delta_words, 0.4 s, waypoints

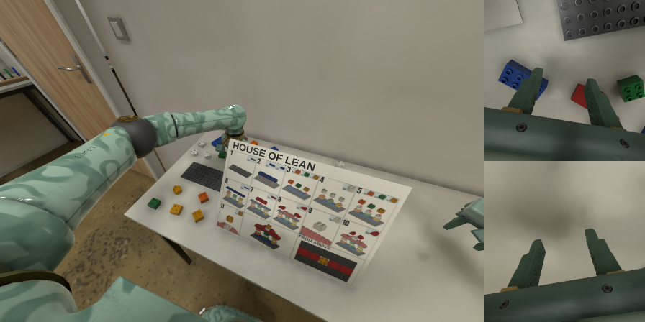R 601 451 162, 22 97 12, -50 0 87, 52. L -26 486 478, 0 100 1, -68 0 73, 52. Base. Camera 1301, 0 71 70, 100 0 0

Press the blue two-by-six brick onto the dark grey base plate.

R right 0 L right 0 B515507505
